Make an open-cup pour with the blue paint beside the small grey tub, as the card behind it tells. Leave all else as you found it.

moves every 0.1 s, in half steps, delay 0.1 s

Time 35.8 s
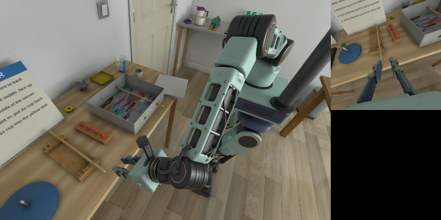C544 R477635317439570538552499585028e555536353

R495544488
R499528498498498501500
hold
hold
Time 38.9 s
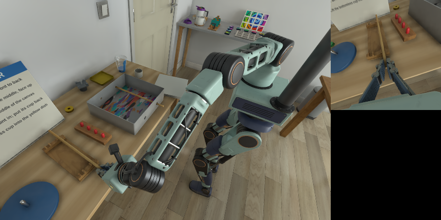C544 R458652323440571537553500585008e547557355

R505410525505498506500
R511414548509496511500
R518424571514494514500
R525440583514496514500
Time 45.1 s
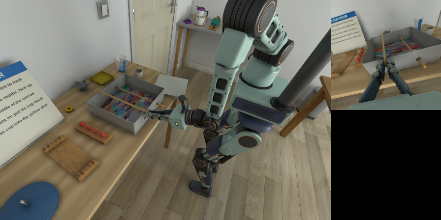C544 R498639385417539541544500590008e553524363

hold
R522488489500502500500
R545478476502502499500
R564482465
R578494459
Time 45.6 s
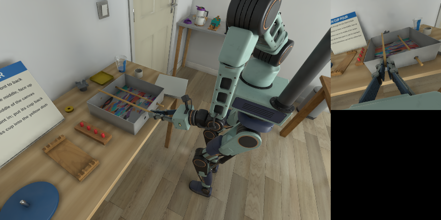C544 R504636382418539541545499590008e557521360

R588500455
R591500453
R594502453
R592502454
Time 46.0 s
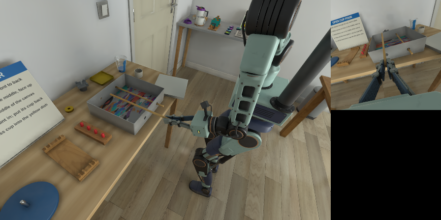C544 R521636373418539541545499590008e564522353

R589502454
R592500452
R592502452
R591502453
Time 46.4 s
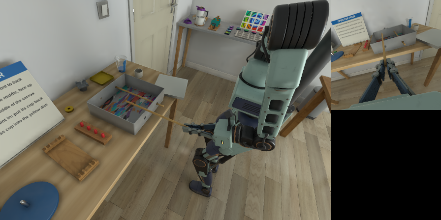C544 R541636363418539542545499589008e573525344

R591500453
R592502454
R589514454
R587526454
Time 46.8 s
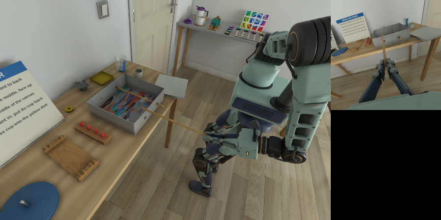C544 R563636352418538542545499589008e587530335

R580540459
R573552463499500498500
R557556471
R533548483
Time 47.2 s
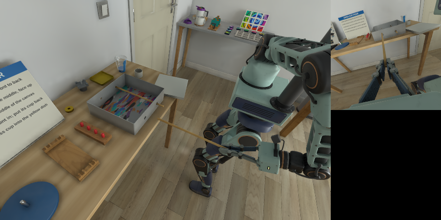C544 R580646344418538542545498589008e598543328

R500532500
R475516511e478508502
R478506511
hold
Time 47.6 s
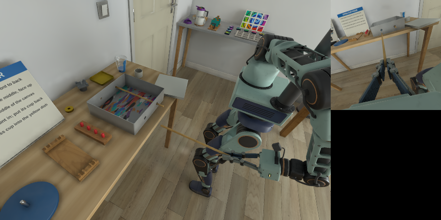C544 R580652344418539542545499589008e597547327

hold
hold
R498500501
hold
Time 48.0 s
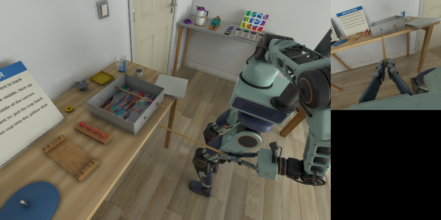C544 R579652344418539542545499589008e597547327

R498500501
hold
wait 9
R481496511
R461494522501500502500
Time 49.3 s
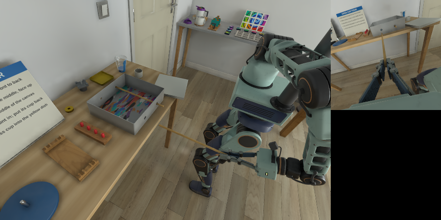C544 R579652344418539542545499589008e596547327

R451496528
R451498525
R454498523
R460498521
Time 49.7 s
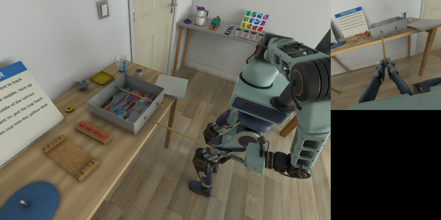C544 R567651351418538542545498589008e589543330

R476500512
hold
R500500500
hold
hold
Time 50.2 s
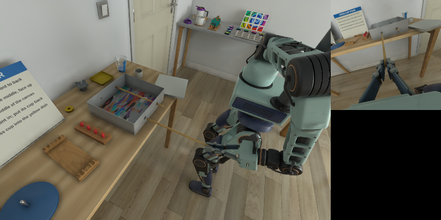C544 R564651352418538542545499589008e588543330

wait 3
R497500500
R496500501
R493500504
R491500505
R488500505
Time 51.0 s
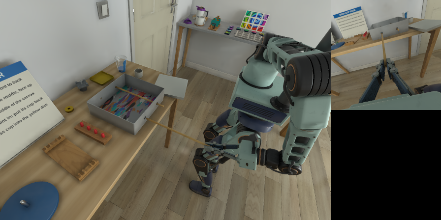C544 R563651352418538542545499589008e587542331

R488500505
R488500505
R490500506
hold
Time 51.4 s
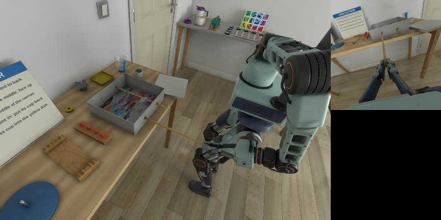C544 R561651354418538542545499589008e586542331

hold
hold
hold
R498500501
hold
